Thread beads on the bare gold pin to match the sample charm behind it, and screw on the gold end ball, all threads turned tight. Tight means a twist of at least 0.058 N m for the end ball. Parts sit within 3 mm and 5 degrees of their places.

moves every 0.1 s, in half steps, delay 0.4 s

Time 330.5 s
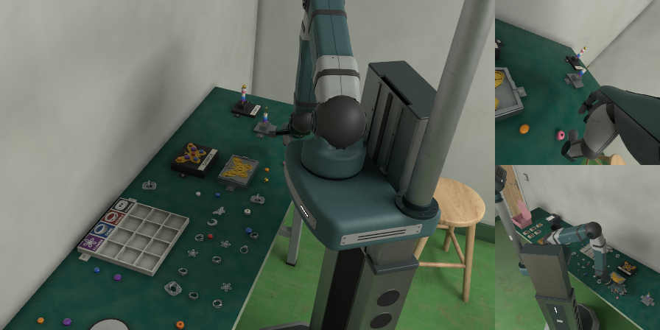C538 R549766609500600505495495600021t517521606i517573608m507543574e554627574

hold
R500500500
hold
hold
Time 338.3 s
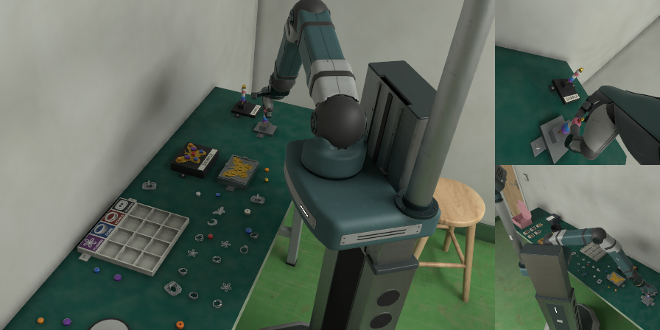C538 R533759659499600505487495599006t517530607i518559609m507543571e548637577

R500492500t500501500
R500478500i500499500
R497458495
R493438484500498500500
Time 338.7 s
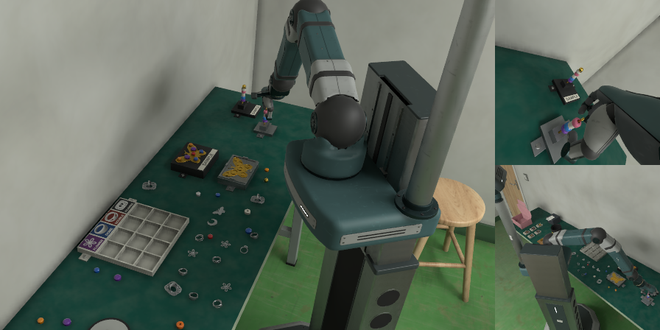C538 R533759659499600505487495599024t516519606i516574608m507543573e548637577

R481436461500494500500
R465450432498492499500
R453468412498490499500
R448474403500488500500
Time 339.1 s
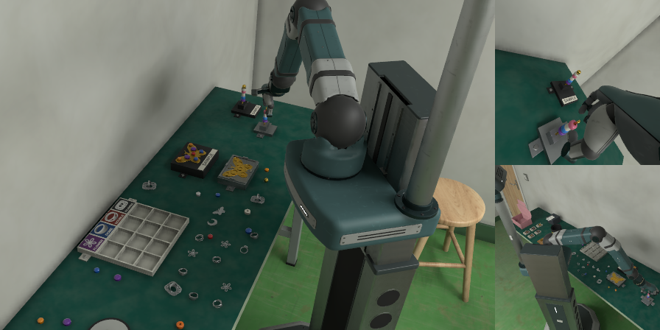C538 R533753658499600506487494599023t516520607i516573608m507543574e548630574

R448476403500486500500
R448476403498486499500
R447478404497486500500
R447478404497484500500
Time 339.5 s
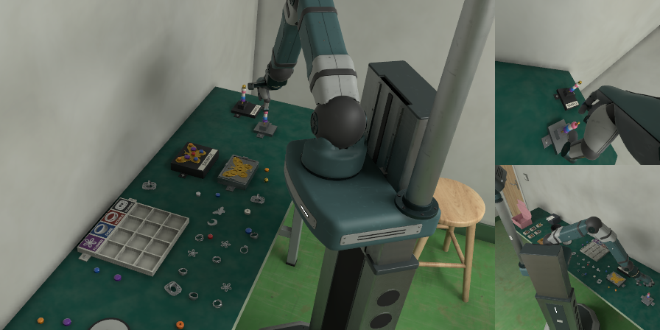C538 R526743644499600506481494598023t516520607i516573608m507543574e544616567

R448478403500484500500
R448476403500482500500
R445476403499482502500
R445476403497480500500
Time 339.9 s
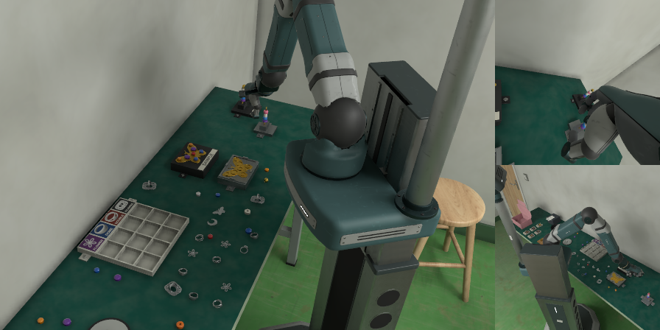C538 R516739625498600505471494596023t516520607i516573608m507543574e539607558

R447478404498480499500
R450478410500480500500
R455480419499482502500
R462484433499484502500
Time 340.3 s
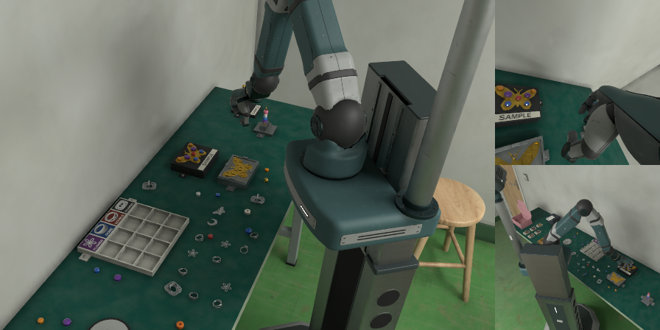C538 R506734605498600505459494591023t516520607i516573608m507543574e534599548

R469488449498486499500
R478492464498490499500
R485496480
hold
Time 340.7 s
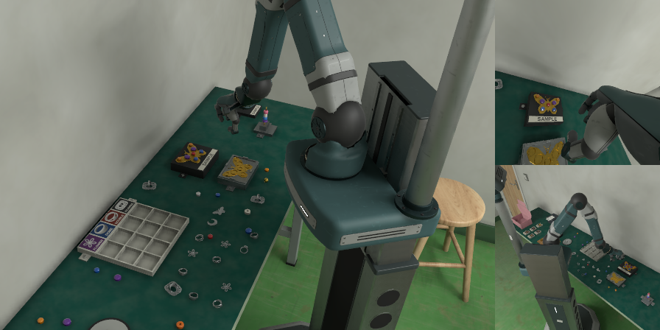C538 R497729587497600505447494585023t516520607i516573608m507543574e531594540

R497500497500500500500
hold
hold
R498500499500500500500 B500500504
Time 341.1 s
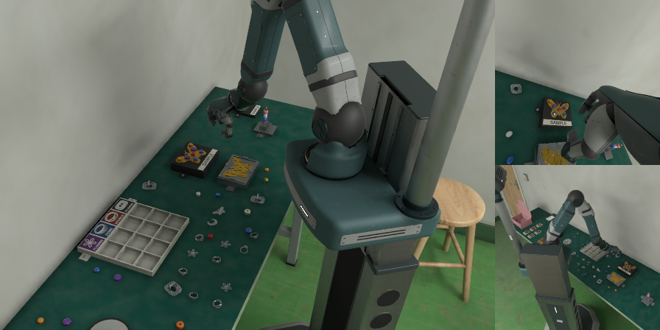C538 R494728581497600504442495581023t516520607i516573608m507543574e530592537

B500500516
B500500534
B500500551
R500500497 B500500563
B500500569
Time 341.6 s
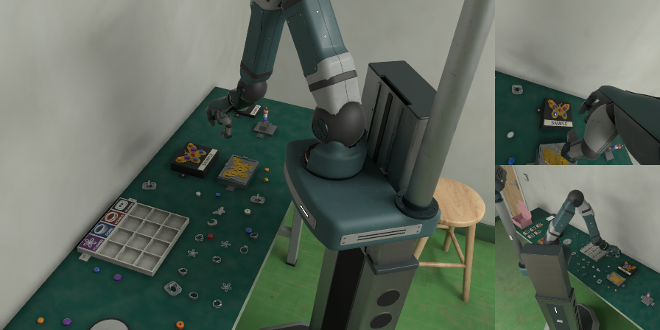C538 R493728580497600504442495581023t516520607i516573608m507543574e529592536

B500500569
B500500563
B500500551
B500500536
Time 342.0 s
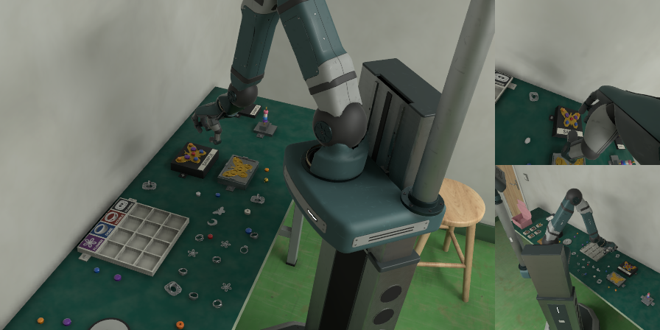C538 R482728567496600504430495571023t516520607i516573608m507543574e523592528

B500500518
B495500507
R501500502 B485500507
B471500516
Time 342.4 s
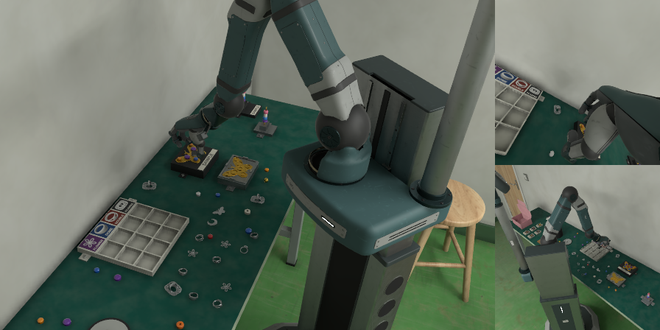C538 R472728551496600503419495559023t516520607i516573608m507543574e520592520

B458499525
R503498501 B447499532
B440498536
R500500500 B435498538
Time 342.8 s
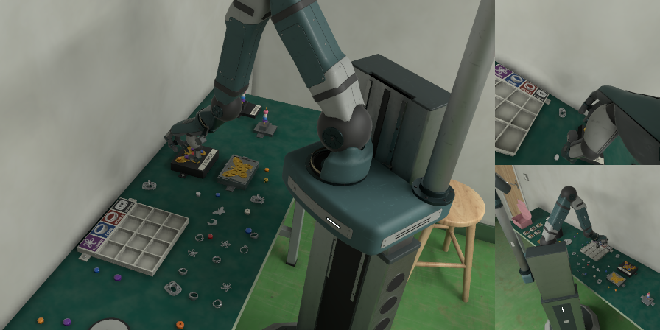C538 R473728550496600503417495556023t516520607i516573608m507543574e524592522

B433497540
B433498538
B437498536
B444498532
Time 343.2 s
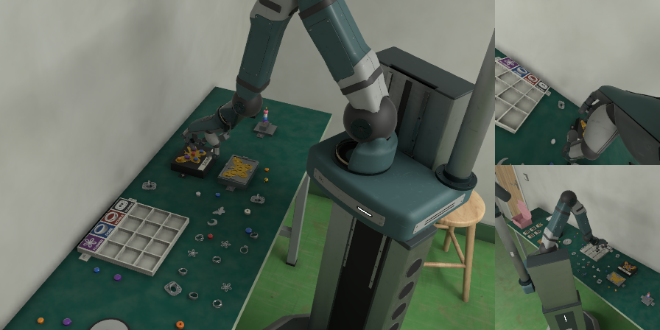C538 R486728554495600503413495548023t516520607i516573608m507543574e541592531

B453498529
B464499521
B477499512
B490500504
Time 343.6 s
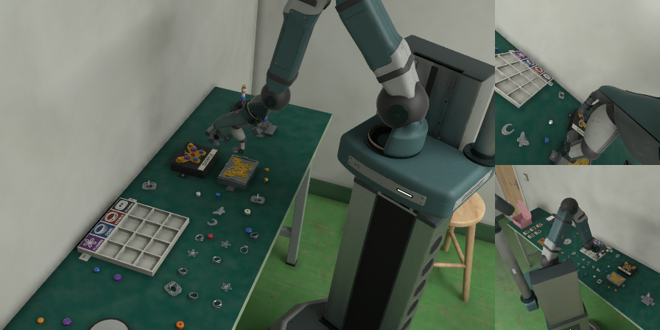C538 R503728560495600502408495539023t516520607i516573608m507543574e558592543

B498500492
R498500499 B501500476
B501500459
R501500504 B500500445
